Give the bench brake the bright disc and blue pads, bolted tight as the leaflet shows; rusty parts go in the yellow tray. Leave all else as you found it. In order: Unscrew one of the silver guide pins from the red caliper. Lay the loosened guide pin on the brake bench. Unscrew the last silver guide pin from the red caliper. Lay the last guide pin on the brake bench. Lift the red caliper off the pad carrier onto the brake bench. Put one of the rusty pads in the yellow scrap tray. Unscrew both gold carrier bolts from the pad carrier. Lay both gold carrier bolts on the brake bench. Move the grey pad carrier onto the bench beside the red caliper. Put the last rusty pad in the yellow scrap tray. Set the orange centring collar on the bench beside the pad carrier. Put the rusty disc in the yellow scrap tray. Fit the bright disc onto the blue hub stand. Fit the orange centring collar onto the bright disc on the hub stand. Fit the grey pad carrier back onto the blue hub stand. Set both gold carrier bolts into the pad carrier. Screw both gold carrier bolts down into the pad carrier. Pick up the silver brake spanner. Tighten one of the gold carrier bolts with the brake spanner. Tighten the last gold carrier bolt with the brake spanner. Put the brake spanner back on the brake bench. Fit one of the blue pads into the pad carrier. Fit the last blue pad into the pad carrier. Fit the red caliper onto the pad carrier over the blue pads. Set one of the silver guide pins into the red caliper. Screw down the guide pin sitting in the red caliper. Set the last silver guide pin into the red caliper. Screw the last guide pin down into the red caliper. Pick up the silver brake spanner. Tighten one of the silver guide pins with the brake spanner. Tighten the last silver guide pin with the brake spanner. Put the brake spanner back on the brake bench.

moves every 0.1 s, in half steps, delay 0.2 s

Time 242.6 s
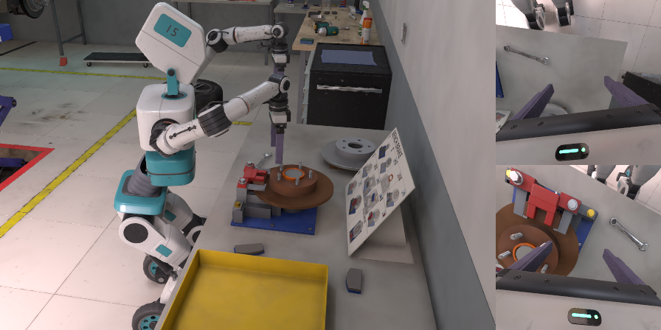C528 R525692633500600500493500600128e473636580 L532671745500600500493500600128e465620774

hold
R500496500 L500496500
R500486500e500486500 L500486500e500486500
R500474500e500472500 L500474500e500472500
R500462500e500462500 L500462500e500462500
R500452500e501458502 L500452500e501458497
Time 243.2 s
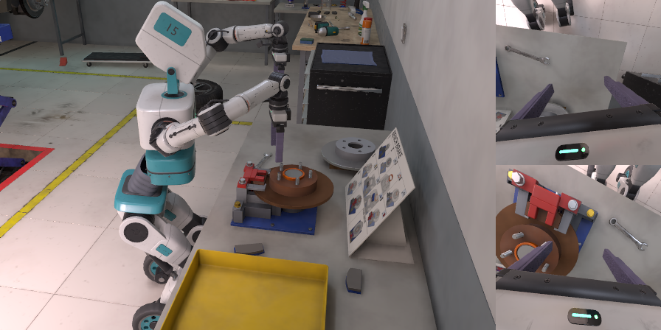C528 R525689633500600500493500600128e473635580 L533668745500600500493500600128e465619774

R500448500e501456502 L500450500e501456497
R500452500e501456502 L500452500e501458497
R500458500e500458500 L500456500e500460500
R500460500e500458500 L500460500e500460500
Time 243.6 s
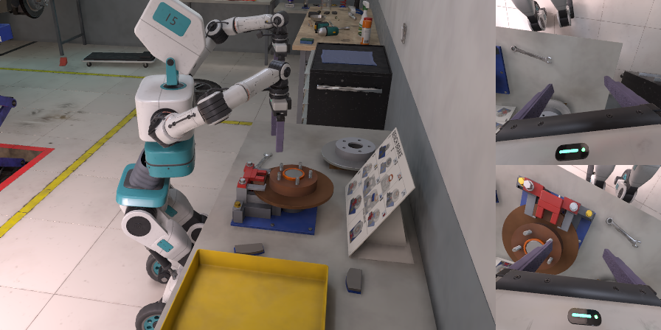C528 R525679633500600500493500600128e473626580 L532658745500600500493500600128e465610773

R500464500e500460500 L500464500e498460501
R500464500e500460500 L500464500e500460500
R500462500e500462500 L500462500e500460500
R500460500e500460500 L500460500e500460500
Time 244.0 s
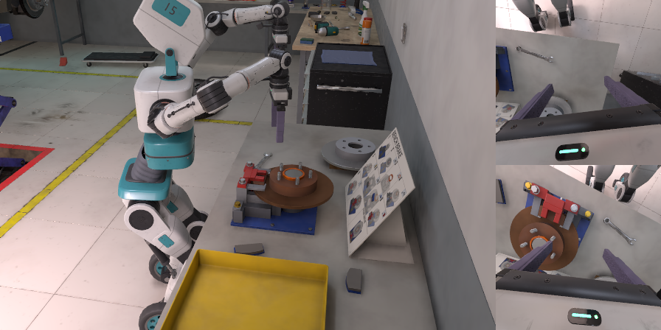C528 R525670633500600500493500600128e473617580 L532649745500600500493500600128e465602773

R500460500e500460500 L500460500e500460500
R500462500e500460500 L500462500e501460502
R500462500e500460500 L500462500e501460502
R500466500e501462497 L500464500e501460502
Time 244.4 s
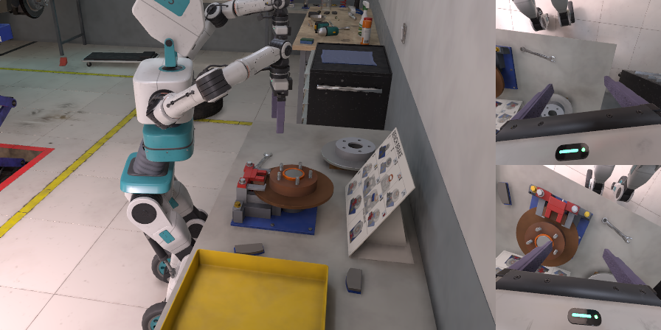C528 R525662633500600500493500600128e473608580 L532641745500600500493500600128e465593773

R500474500e501466497 L500474500e500464504
R500488500 Le500480504
L500498500
hold
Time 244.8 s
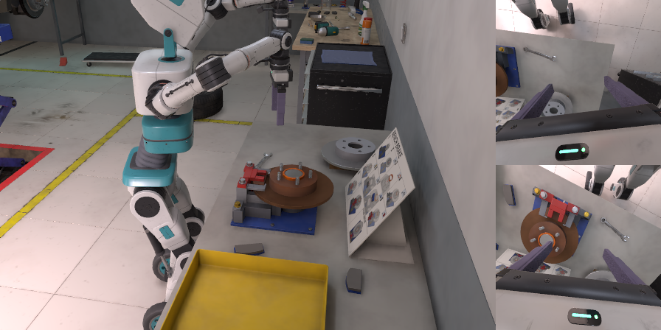C528 R525655633500600500493500600128e473600580 L532634745500600500493500600128e465584774

hold
hold
hold
B500500504
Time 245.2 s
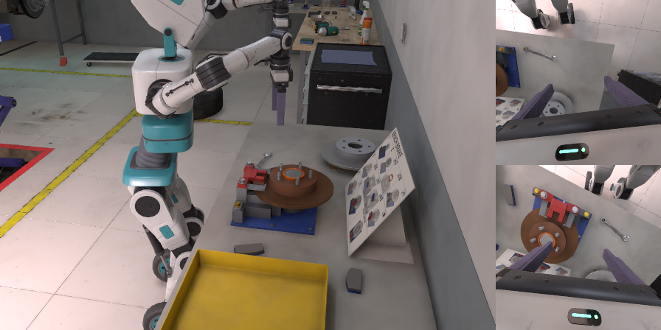C528 R525655633500600500493500600128e473599580 L532634745500600500493500600128e465584774

B500500512
B500500522
L499500503 B500500532
B500500541
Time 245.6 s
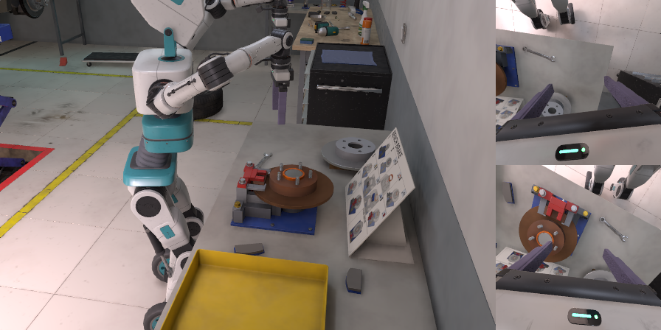C528 R526655636500600500491500600128e475599581 L531634748500600500491500600128e464584775

R501500502 L499500503 B500500549
B500500557
R499498503 L499500503 B500500564
R499498503 B500500569
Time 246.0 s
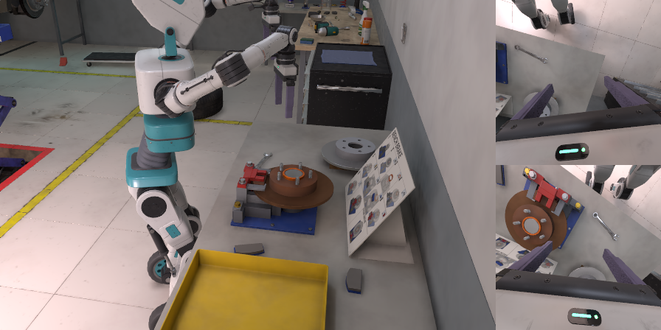C528 R531655649500600500480500598128e487599589 L523634761500600500480500598128e453584781

B500500573
B500500577
B500500579
B500500580
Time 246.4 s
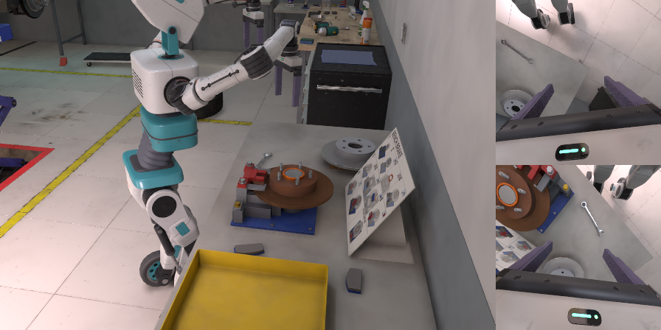C528 R536655679500600500457500590128e505599608 L502634786500600500457500590128e432584788

B500500579
R500500500 B500500577
B500500574
B500500570
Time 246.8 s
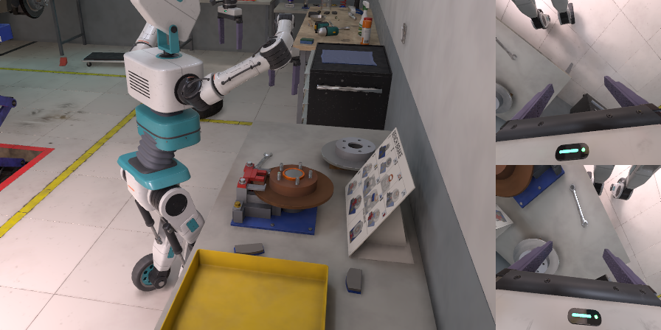C528 R534655710500600500437500578128e521599634 L475634806500600500437500578128e407584791

B500500565
B500500558
B500500550
B500500542
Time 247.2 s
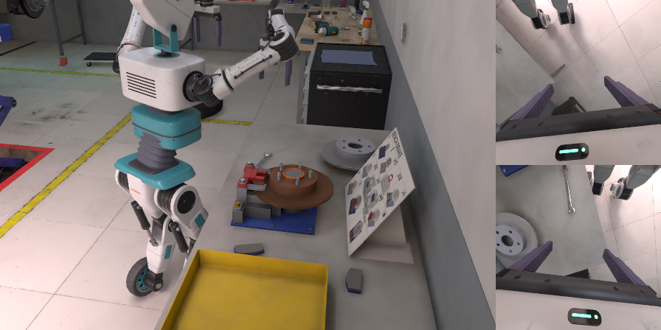C528 R526655736500600500422500563128e530599659 L449634817500600500422500563128e384584788

L502500499 B500500533
R501500497 B500500524
L502500499 B500500514
L504500498 B499500504
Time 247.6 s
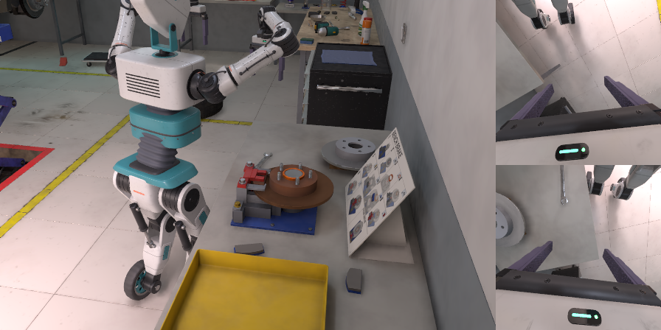C528 R520655748500600500416500554128e533599675 L434634821500600500416500554128e371584783

R502500499 B493500492
B483500480
B472501468
R499498494 L499496494 B462502456
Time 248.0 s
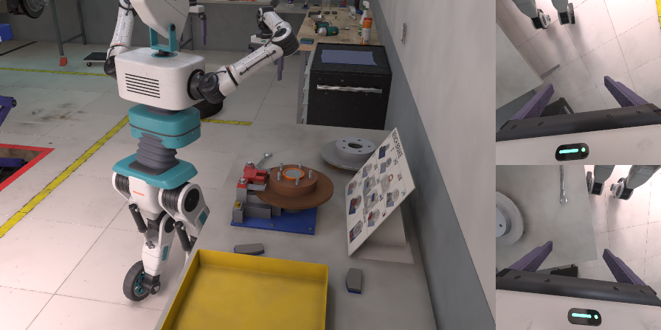C528 R519655748500600500415500553128e532599676 L433634820500600500415500553128e369584782

R500498496 B453502446
L501498497 B446503438
R500498496 B441504432
L499498498 B438504427
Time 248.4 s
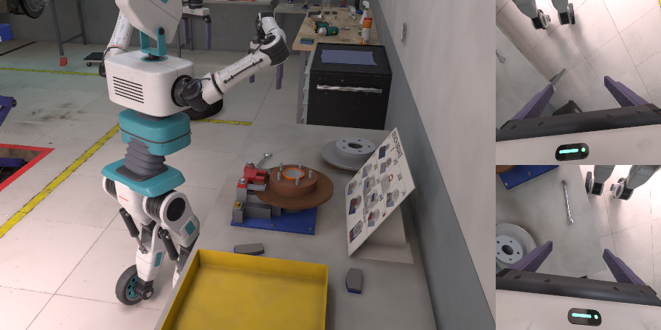C528 R517655722500600500422500563128e521599647 L440634803500600500422500563128e373584773

B435504424
B435505424
B436505426
B439504429
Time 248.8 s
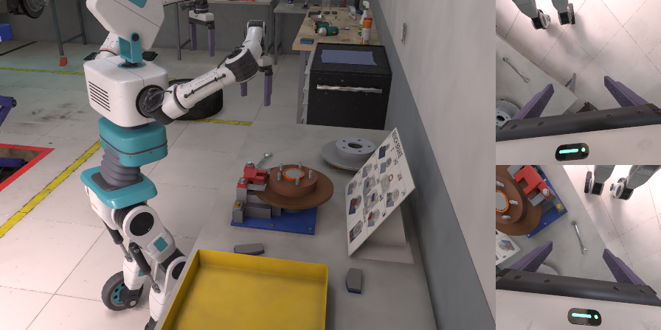C528 R504655669500600500440500580128e494600602 L449634767500600500440500580128e377584757

B444503435
B451503442
B459502452
B468501462
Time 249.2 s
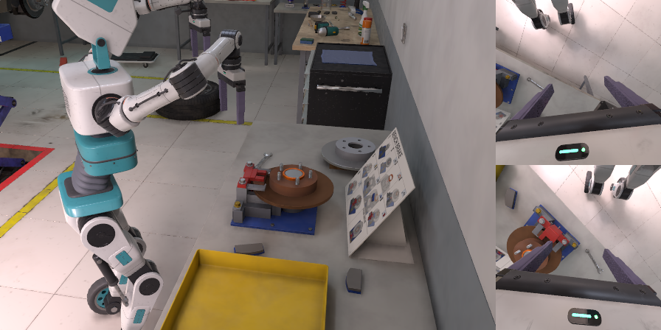C528 R484655633500600500456500590128e457600564 L449633740500600500456500590128e377584741

R502502504 L502502504 B478501474
R502502504 L502502504 B489501486
R503502505 L501502506 B499500493
B509499489
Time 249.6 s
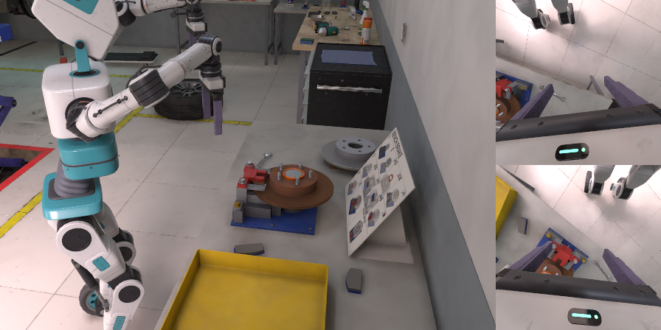C528 R468655611500600501468500595128e434600547 L447633721500600500468500595128e375584733

B518499476
L504502495 B526499462
B533499450
R501500497 B539498440
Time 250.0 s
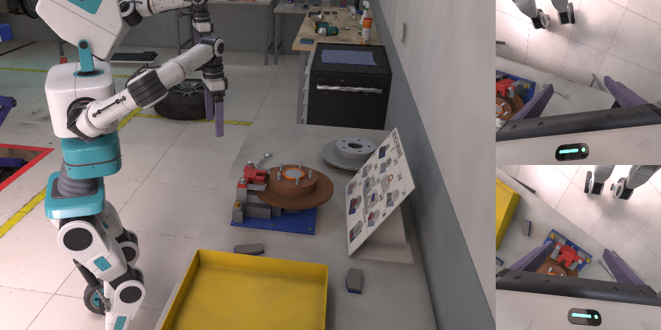C528 R472655607500600500473500596128e433599545 L456633718500600500473500596128e382584732

B544497433
L503500496 B548497429
B550497426
B549496426
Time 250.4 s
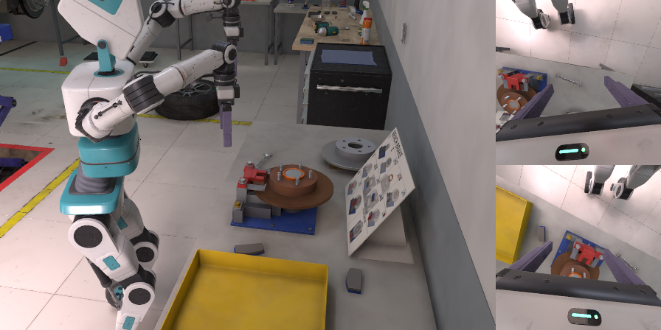C528 R481655590500600500488500599128e432599534 L483634703500600500488500599128e415584728

B547496428
B544497433
B540498441
B534499450
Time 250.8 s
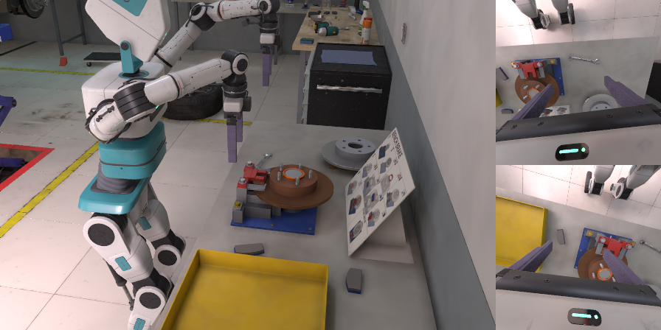C528 R490655562500600500513500599128e429600521 L520634670500600500514500599128e455584714

L499498503 B526499461
B517499473
R499498503 L497498504 B509500487
hold
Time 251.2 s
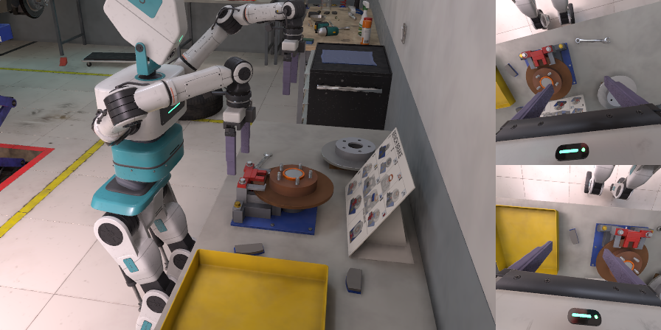C528 R492655545500600500527500596128e425600513 L537634648500600500527500596128e482584699

L498500505
hold
hold
hold
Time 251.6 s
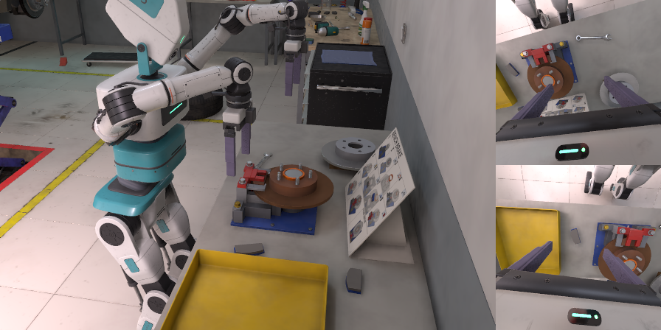C528 R492655545500600500528500596128e425599512 L538634647500600500529500596128e485584697

hold
hold
hold
L484524491500512500489e508512519
L466550480500524500468e512518530
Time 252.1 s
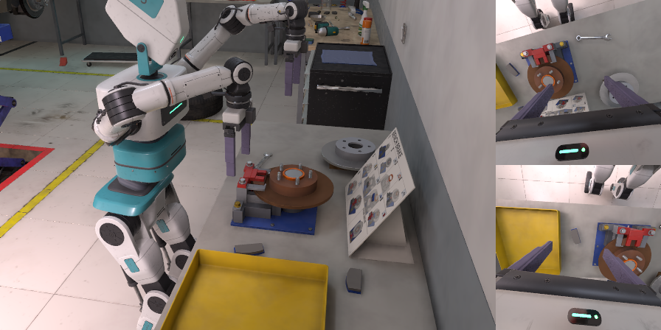C528 R492655544500600500529500596128e425599512 L538634647500600500529500596128e485584697

L450576470500538500500e508516532
L435596460500548500460e510516526
L429606457500552500479e514520517
L427604458498552501477e516522505
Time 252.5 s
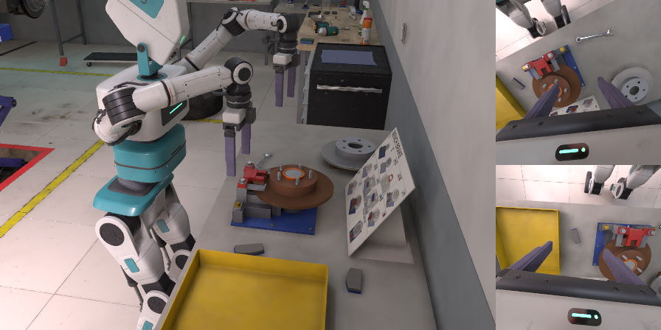C528 R492655544500600500529500596128e425599512 L531644643500600500544500590096e487586702

L427606458498552501500e521524493
L429604457498552501480e524524482
L430602459501550502500e527524470
L434594463501546502493e526526463
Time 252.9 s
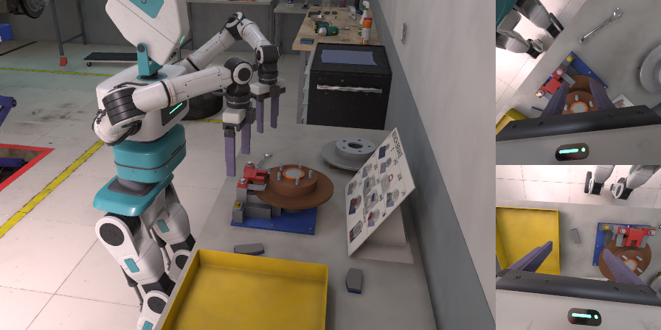C528 R492655544500600500529500596128e425600512 L514670632501600500579500562044e490591704

L451572472498536501500e518522470
L470544482498522501500
L485520492498510501500
hold
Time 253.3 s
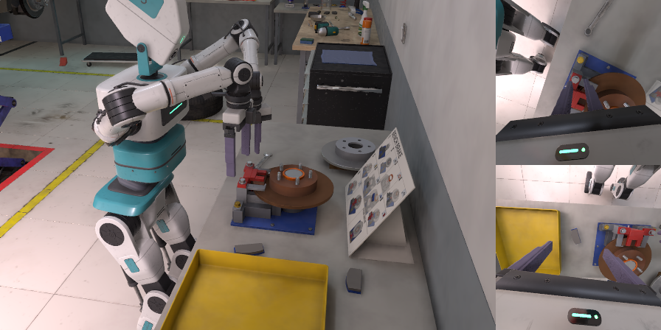C528 R492655544500600500529500596128e425599512 L501688625500600500594500534028e495596696

L500500500
hold
L500502500
L500512500
L501524502
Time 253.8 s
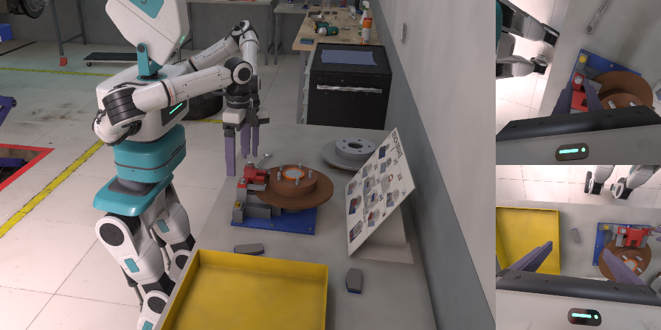C528 R492655544500600500529500596128e425600512 L500689624500600500595500532028e496597695

L501534502
L502536499
L500522500
L500508500
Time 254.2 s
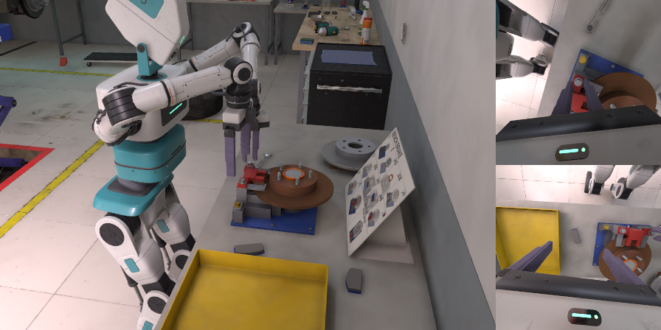C528 R492655544500600500529500596128e425600512 L500694624500600500595500532028e497599694

hold
hold
L500498500500500500472
hold
hold
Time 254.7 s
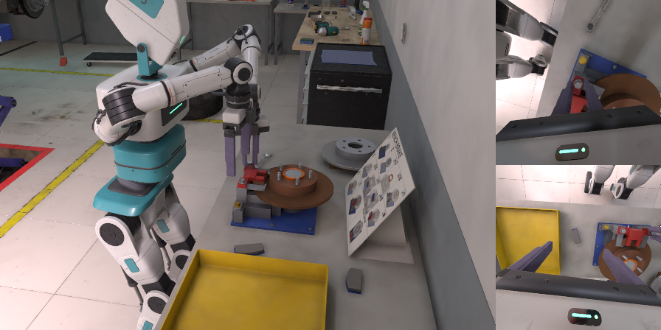C528 R492655544500600500529500596128e425600512 L500697624500600500595500532028e498600694

hold
hold
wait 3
L502500499502456499500e492484490
L502500499502410499500
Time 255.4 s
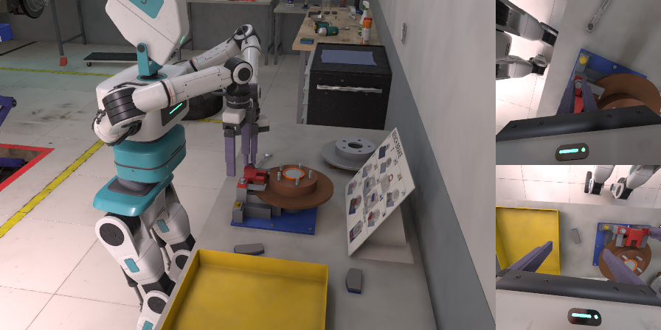C528 R492655544500600500529500596128e425600512 L500697624500600500595500532016e498600694

L502500499500390500500e481468483
L500500500500390500500
L500500500500390500500e478468480
L500500500500390500500e483478486
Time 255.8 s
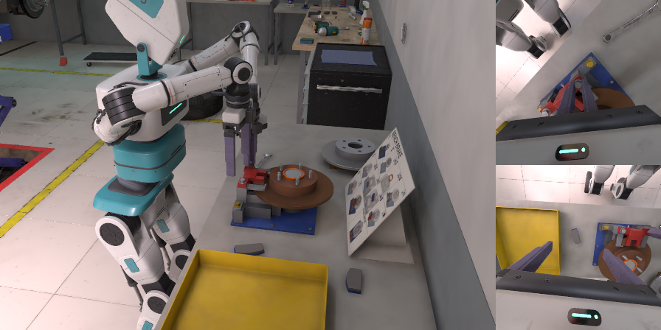C528 R492655544500600500529500596128e425599512 L500697624500600500565500576016e496596691

L502500499500390500500e491488491
L502500499500392500500e496496497
L502500499500392500500e501502502
L502500499500390500500e499500498
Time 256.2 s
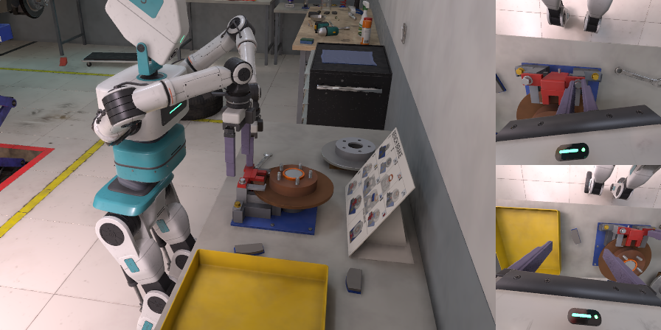C528 R492655544500600500529500596128e425599512 L500697624500600500498500600016e492591689

L502500499500390500500e499500498
L502500499500390500500e503502501
L502500499500390500500e498498496
L502500499500390500500e498498496
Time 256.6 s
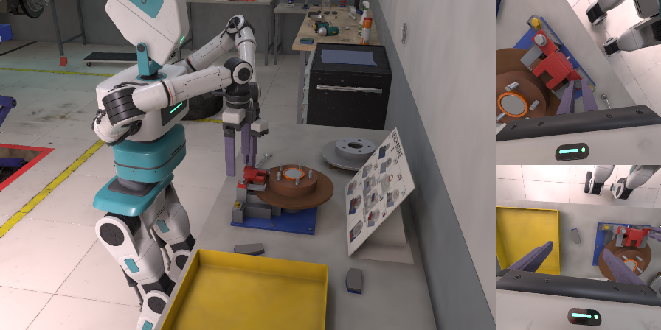C528 R492655544500600500529500596128e425599512 L500697625500600500425500566016e492591689

L502500499500390500500e498498496
L502500499500392500500e498498496
L502500499500392500500e502502499
L502500499500390500500e504504503
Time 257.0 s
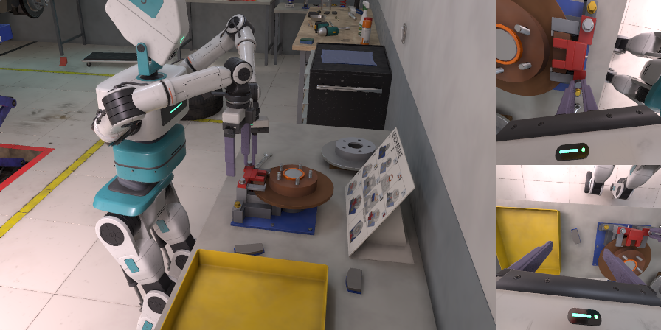C528 R492655544500600500529500596128e425599512 L500697625500600500401500490016e492590688

L502500499500390500500e498498496
L502500499500390500500e499498498
L502500499500390500500e503502501
L502500499500390500500e498498496
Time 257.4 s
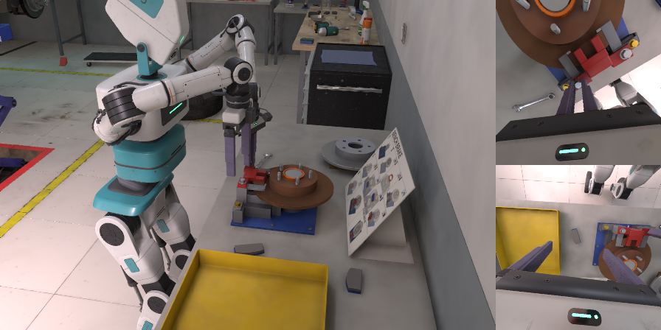C528 R492655544500600500529500596128e425599512 L500697625500600500440500420016e492590688

L502500499500390500500e496498497
L502500499500398500500e499500498
L502500499500436500500
hold
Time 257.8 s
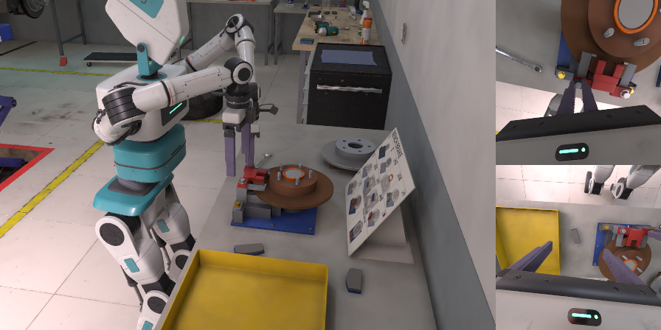C528 R492655544500600500529500596128e425599512 L500697624500600500528500404016e491590688

hold
L502500499500500500500
L502500499500500500510
hold
hold
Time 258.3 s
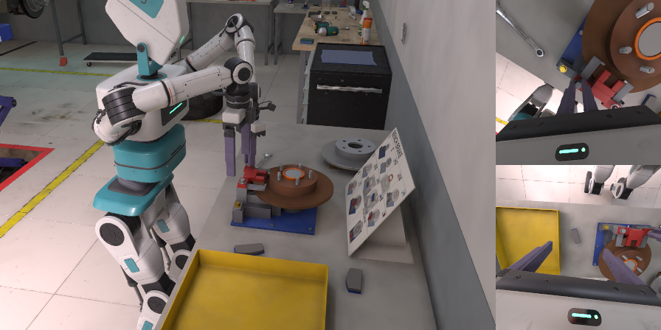C528 R492655544500600500529500596128e425599512 L500697624500600500554500416016e491589687

hold
hold
hold
L498500501500508500500
L498500501500548500500
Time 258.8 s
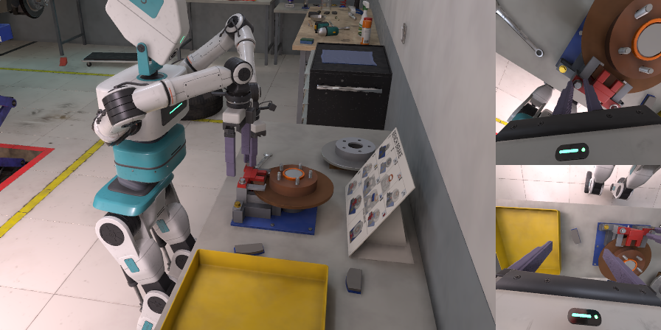C528 R492655544500600500529500596128e425599512 L501697624500600500554500416026e491589687

L500502500500588500500
L500502500500606500500
L500500500500610500500
L500500500500612500500
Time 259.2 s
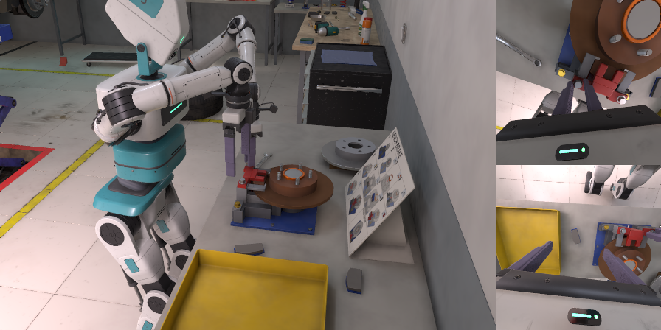C528 R492655544500600500529500596128e425599512 L500697624500600500523500403026e493592690

L500500500500612500500
L500500500500610500500
L500500500500610500500e512524509
L500500500500612500500
